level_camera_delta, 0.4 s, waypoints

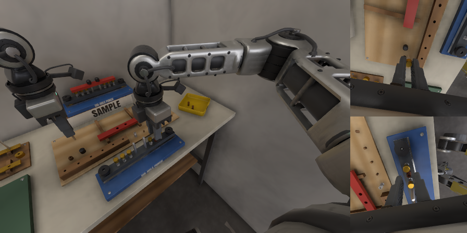R -62 315 279, 0 100 0, 65 0 -76, 22. L -291 276 254, 0 100 0, 65 0 -76, 11. Base. Camera 385, 0 67 75, 100 0 0

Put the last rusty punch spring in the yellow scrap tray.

R500521500500500500500 L500500500500500500489 B500500500
